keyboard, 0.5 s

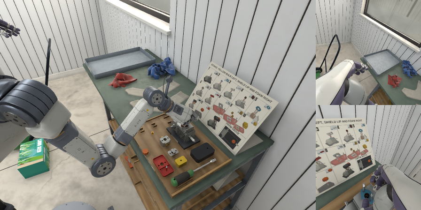R 129 595 640, 25 86 45, 88 -1 -47, 26, tips 16 18 107, 16 75 108, 6 43 74, -10 40 66, -21 39 59. L -705 302 927, 76 64 8, 19 -11 -98, 96, tips 15 12 123, 21 -106 124, 4 -106 125, -13 -107 122, -28 -104 102. Camera 739, 0 63 78, 100 0 0

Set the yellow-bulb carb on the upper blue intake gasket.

R> r24 little 0 0 1
